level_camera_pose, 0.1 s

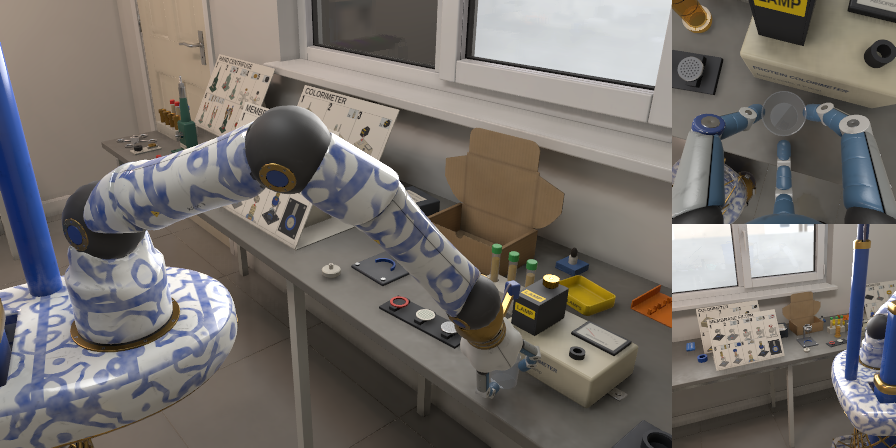R 255 648 799, 35 81 46, 44 29 -85, 51, tips 0 -33 147, 28 17 147, -30 17 147. Base. Camera 689, -1 43 90, 100 3 0
R564662450535581546544529415051t500500500i500500500m500500500 B500500500

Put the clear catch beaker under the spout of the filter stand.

R564662450535582546544529415036t500507498i491492497
